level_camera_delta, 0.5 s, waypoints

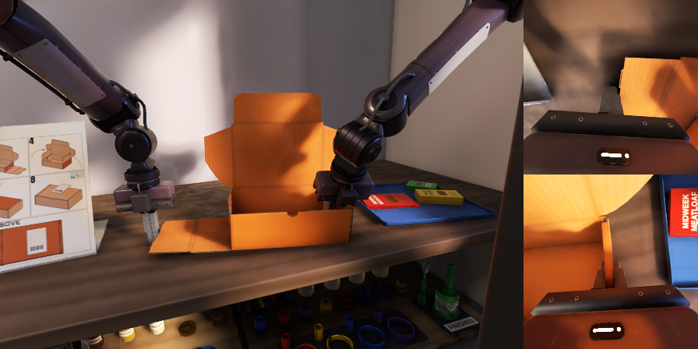R 152 268 621, -10 86 50, 99 5 10, 9. L -253 281 568, 0 100 0, 99 0 11, 0. Base. Camera 293, -1 26 97, 100 5 0

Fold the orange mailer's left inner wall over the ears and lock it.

R500506500503500501491 L514493501500500500500
